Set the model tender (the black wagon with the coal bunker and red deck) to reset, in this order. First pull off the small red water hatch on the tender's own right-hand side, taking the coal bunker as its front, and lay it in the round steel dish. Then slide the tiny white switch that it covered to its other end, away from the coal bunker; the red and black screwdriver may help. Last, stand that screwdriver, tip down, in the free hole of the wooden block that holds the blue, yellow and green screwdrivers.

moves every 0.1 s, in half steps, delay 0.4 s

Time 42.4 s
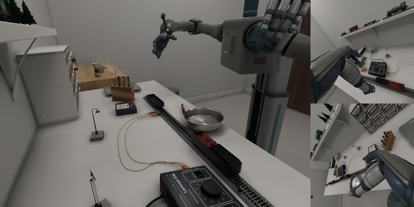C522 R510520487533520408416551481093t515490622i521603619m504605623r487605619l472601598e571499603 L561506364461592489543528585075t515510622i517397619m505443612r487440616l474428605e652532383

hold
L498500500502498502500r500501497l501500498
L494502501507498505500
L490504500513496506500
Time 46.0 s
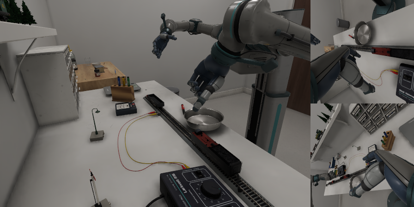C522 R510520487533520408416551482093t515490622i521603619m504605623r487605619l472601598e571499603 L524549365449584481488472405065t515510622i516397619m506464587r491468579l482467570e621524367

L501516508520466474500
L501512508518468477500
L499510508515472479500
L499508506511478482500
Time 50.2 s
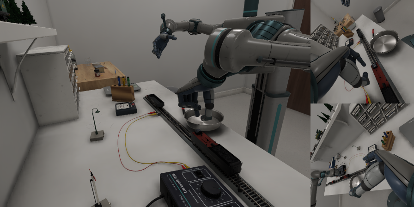C522 R510520487533520408416551481093t515490622i521603619m504605623r487605619l472601598e571499603 L526558370500600499542499409006t516476613i522444618m507466582r491470574l483468566e615521365

L501534504i499509496
L501532504
L500530502e502496500
L500526502
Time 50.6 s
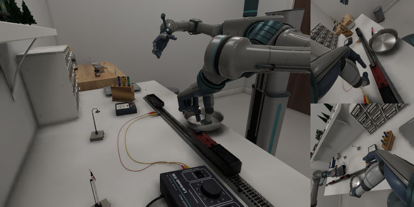C522 R510520487533520408416551481093t515490622i521603619m504605623r487605619l472601598e571499603 L526563370500600499542499409003t516476613i521450618m507466582r491470574l483468566e615522366

L500518502
hold
L502502500
hold
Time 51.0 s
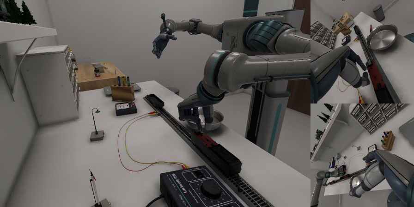C522 R510520487533520408416551481093t515490622i521603619m504605623r487605619l472601598e571499603 L526570371500600500543499410000t516476613i520458614m507466582r491470574l483468566e616522366

L500500500
hold
hold
L500488500t498502498i500495501m500498505r500499503l500500504
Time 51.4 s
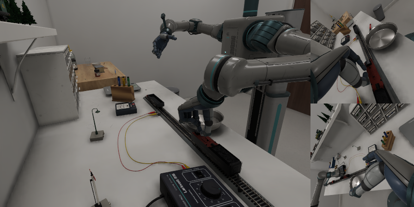C522 R510520487533520408416551481093t515490622i521603619m504605623r487605619l472601598e571499603 L526571371500600500543499410000t516476613i520458614m507466582r491470574l483468566e616522366

L500476500t499513500i498472502
L500474500i496460499r500499503
L500478500t499510501i496464499l500499502
L500484500t500504500i497481497
L498490500
hold
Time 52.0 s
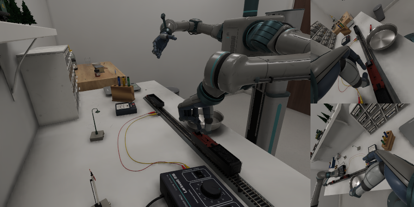C522 R510520487533520408416551481093t515490622i521603619m504605623r487605619l472601598e571499603 L526568371500600500543500410014t515483612i519443617m507464586r491469577l482469569e616522366

Li499500499
hold
hold
hold
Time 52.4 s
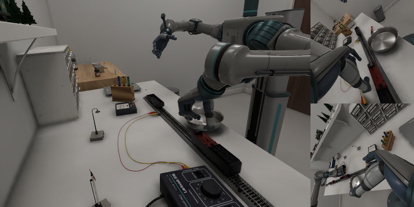C522 R510520487533520408416551481093t515490622i521603619m504605623r487605619l472601598e571499603 L526565371500600499543499410035t515489613i516416614m507464587r491468578l482468570e616522366

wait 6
Li504504503
hold
Li504505503
Li504505502
Li504505502
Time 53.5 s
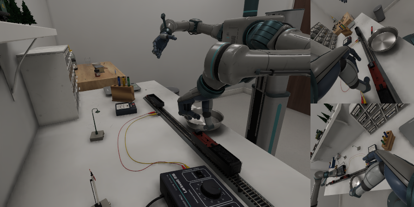C522 R510520487533520408416551481093t515490622i521603619m504605623r487605619l472601598e571499603 L526565371500600499543499410034t515490613i515416614m507464587r491468578l482468570e616522366

Li504505502
Li502505502
Li500505501
Li499505501
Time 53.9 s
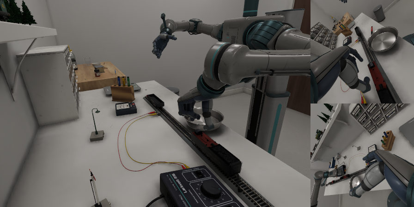C522 R510520487533520408416551481093t515490622i521603619m504605623r487605619l472601598e571499603 L526565371500600500543499410031t515490613i521423617m507464587r491468578l482468570e616522366

Li499505501
Li500505501
Li500505501
L500502500i500505501
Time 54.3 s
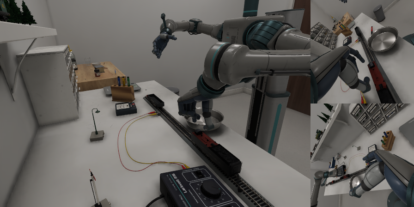C522 R510520487533520408416551481093t515490622i521603619m504605623r487605619l472601598e571499603 L526565371500600500543499410028t515490613i523429619m507464587r491468578l482468570e616522366

L500514500i499505500
L500526500i499506500
L500526500i499508499
L502522500i499508498
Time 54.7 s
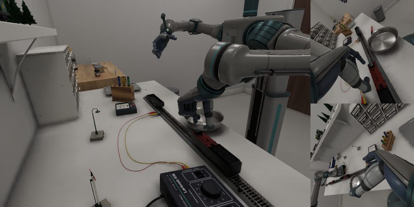C522 R510520487533520408416551481093t515490622i521603619m504605623r487605619l472601598e571499603 L526565371500600499543499410025t515490613i522435620m507464587r491468578l482468570e616522366

L500512500i499510497
L500504500i499510497
Li500509497
Li500509497
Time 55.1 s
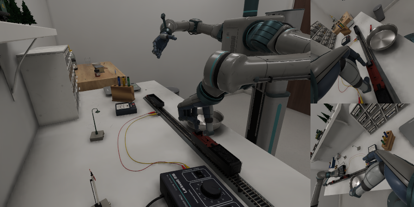C522 R510520487533520408416551481093t515490622i521603619m504605623r487605619l472601598e571499603 L526570371500600500543499410021t515490613i521443620m507464587r491468578l482468570e616522366

Li500506497
hold
hold
L500502500
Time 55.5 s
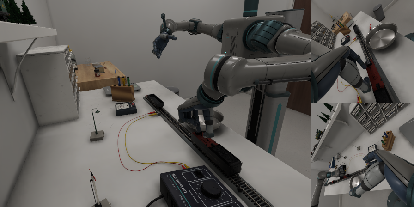C522 R510520487533520408416551481093t515490622i521603619m504605623r487605619l472601598e571499603 L526571371500600500543499410015t515490613i521455616m507464587r491468578l482468570e616522366

L500506500
L500510498502500502500
L498512498
L498510500
L500508500
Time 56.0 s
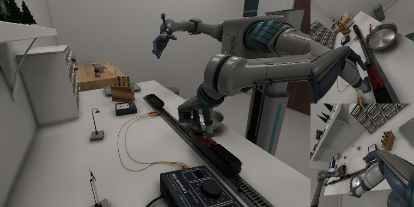C522 R510520487533520408416551481093t515490622i521603619m504605623r487605619l472601598e571499603 L526571371500600500543499410014t515490613i520459614m507464587r491468578l482468570e616523366

L500508500
L500508500
L500506500
L500504500
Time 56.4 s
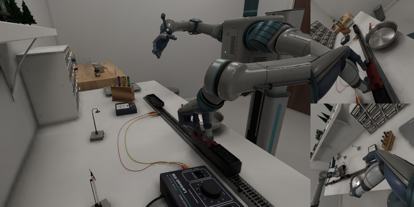C522 R510520487533520408416551481093t515490622i521603619m504605623r487605619l472601598e571499603 L526573371500600501543501410014t515490613i520459614m507464587r491468578l482468570e616523366

L500504500
L500506500
L500508500
L500498500
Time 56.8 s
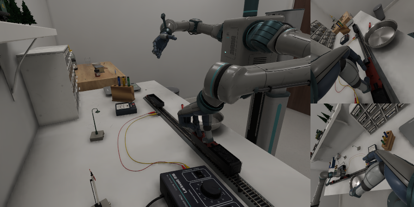C522 R510520487533520408416551481093t515490622i521603619m504605623r487605619l472601598e571499603 L526575371500600501543501410014t515490613i520459614m507464587r491468578l482468570e616523366

hold
hold
hold
hold
